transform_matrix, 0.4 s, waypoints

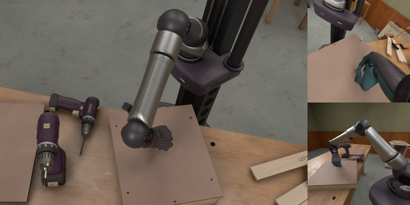R 446 277 71, -2 -18 -98, -99 14 0, 0, tips 18 38 106, 19 52 108, 6 44 67, -9 41 60, -21 40 55. Camera 900 699 1071, -44 -44 -78, -80 59 11
matrix: -0.137 -0.990 -0.023 0.446 -0.973 0.138 -0.184 0.277 0.186 -0.002 -0.983 0.071; gripper: 0.000; thumb: 0.018 0.038 0.106; index: 0.019 0.052 0.108; middle: 0.006 0.044 0.067; ring: -0.009 0.041 0.060; little: -0.021 0.040 0.055

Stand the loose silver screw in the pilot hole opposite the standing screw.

matrix: -0.282 -0.946 0.161 0.459 -0.930 0.311 0.198 0.251 -0.238 -0.094 -0.967 0.119; thumb: 0.018 0.040 0.105; index: 0.020 0.050 0.107; ring: -0.010 0.040 0.060
